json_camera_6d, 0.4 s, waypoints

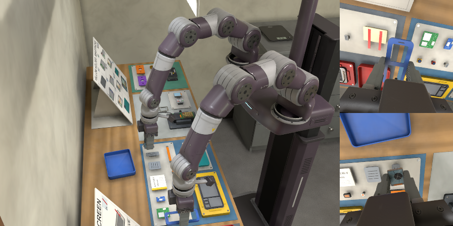R -87 124 1481, -6 80 60, -27 -59 76, 31. L 40 332 1169, -1 80 60, -16 -60 79, 46. Base. Camera 1070, 1 -80 -61
{"right": {"position": [-0.087, 0.124, 1.481], "rotation": [-0.962, 0.117, -0.246, -0.267, -0.588, 0.763], "gripper": 0.031}, "left": {"position": [0.040, 0.332, 1.169], "rotation": [-0.987, 0.090, -0.132, -0.159, -0.597, 0.786], "gripper": 0.046}, "base": [0.000, 0.000, 0.000]}

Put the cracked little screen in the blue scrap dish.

{"right": {"position": [-0.170, 0.145, 1.477], "rotation": [-0.966, 0.115, -0.234, -0.256, -0.586, 0.769], "gripper": 0.029}, "left": {"position": [0.040, 0.332, 1.169], "rotation": [-0.987, 0.087, -0.134, -0.159, -0.596, 0.787], "gripper": 0.036}, "base": [0.000, 0.000, 0.000]}
